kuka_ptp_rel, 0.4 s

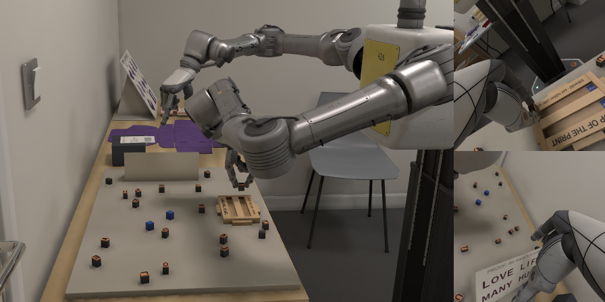R joints 57 75 -54 122 74 -55 23, 616 -251 207, 0 0 -100, 76 65 0, 71, tips 9 -10 133, 16 107 136, 6 47 80, -11 43 71. L joints 66 20 -63 99 106 -100 -86, 451 -48 77, 0 0 -100, 100 3 0, 3, tips 16 -37 135, 17 -65 135, 7 -47 74, -11 -45 66. Torso joints 717. Base. Camera 646 1222 577, -11 -95 -31, -99 11 3

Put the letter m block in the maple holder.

R: PTP_REL {A1 0.04, A2 0.08, A3 0.06, A4 0.00, A5 0.16, A6 0.00, A7 -0.07}
R: GRIP(71.5)
L: PTP_REL {A1 1.61, A2 0.16, A3 -2.60, A4 -0.08, A5 0.71, A6 2.08, A7 -1.02}
L: GRIP(0.0)
SET_torso({t1 -0.9})
